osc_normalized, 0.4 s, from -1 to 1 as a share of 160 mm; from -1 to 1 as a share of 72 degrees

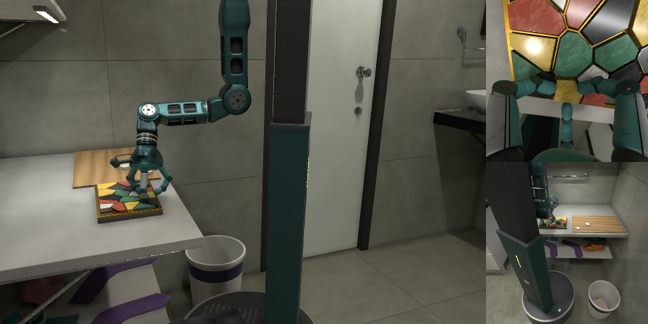R 286 167 26, 2 -1 -100, 24 -97 1, 36, tips 0 -27 136, 22 13 136, -23 13 136. Base. Camera -193 1190 470, 18 -94 -29, -98 -19 1

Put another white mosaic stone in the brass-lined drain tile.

[0.002, 0.002, 0.011, 0.000, 0.000, 0.000, 0.40, 0.000, -0.013, -0.001, 0.015, 0.014, 0.000, -0.021, 0.014, 0.000, 0.000, 0.000, 0.000]
